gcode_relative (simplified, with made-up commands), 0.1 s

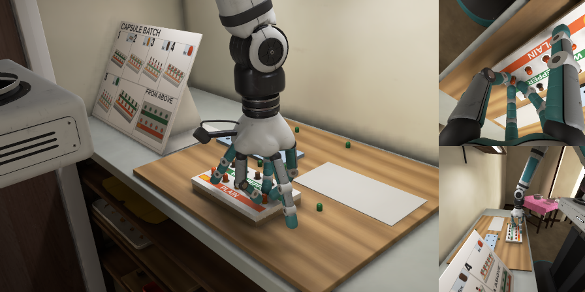R 442 -97 56, 0 0 -100, 100 0 0, 15, tips 0 -16 145, 98 -32 141, 10 13 145, -9 11 145, -92 -30 144. Base. Camera 1 -589 451, 53 74 -41, 79 -61 -8

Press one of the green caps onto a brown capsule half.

G91 G1 X-0.2 Y-0.1 Z5.1 A0.0 B0.0 C0.0 S18.7
M100 (index) 6.3 -2.6 -4.8
M100 (middle) -1.0 -0.6 0.9
M100 (ring) 0.0 1.5 1.0
M100 (little) -7.7 -2.2 -5.7
